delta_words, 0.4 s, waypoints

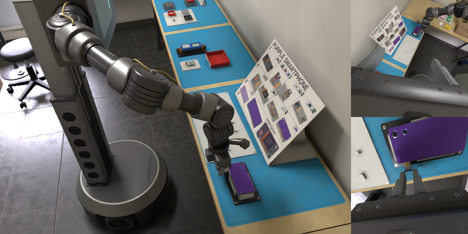R 91 924 686, 5 100 1, 20 0 -98, 17. L -48 355 1233, 37 66 -65, -89 6 -44, 110. Base. Camera 958, -5 69 72, 100 7 0

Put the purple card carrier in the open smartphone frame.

R right 6 away 1 close 2 L right 0
